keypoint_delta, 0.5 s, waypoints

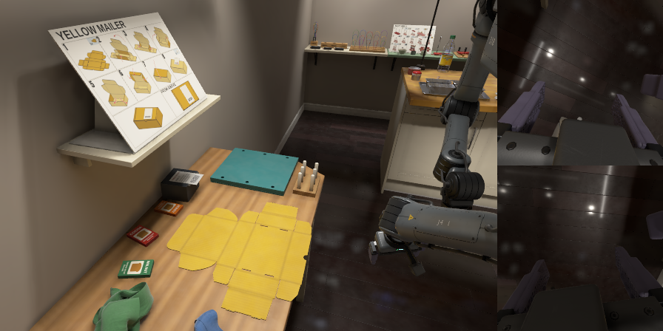R 549 664 669, 2 100 0, -100 2 6, 94. L 401 678 641, 22 91 35, 98 -21 -6, 94. Base. Camera 1569, 0 51 86, 100 0 0

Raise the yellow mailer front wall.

R500500500 L500500500 B558520474
